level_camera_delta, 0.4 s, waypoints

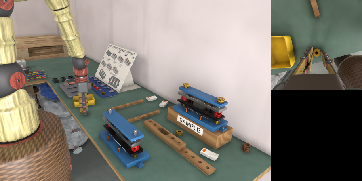R -275 544 1013, 0 100 1, 32 1 -95, 30. Base. Camera 570, 1 38 92, 100 -2 0

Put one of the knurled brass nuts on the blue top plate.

R539418453500491500490 B500500500
